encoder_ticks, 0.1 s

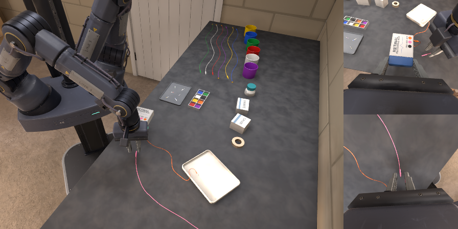R joints -48 65 -9 74 -8 56 69, 443 151 44, 0 0 -100, -36 -93 0, 20. L joints -26 34 22 145 -78 74 -17, 305 178 99, 48 52 -71, 74 -68 0, 65. Torso joints 499. Camera 962 63 728, -64 29 -71, 42 91 0
1507,2783,1942,2889,1958,2681,2833,20,1755,2429,2302,3696,1156,2887,1858,65,499

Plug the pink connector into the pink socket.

1514,2805,1941,2889,1958,2659,2831,20,1754,2430,2302,3696,1157,2889,1859,55,499
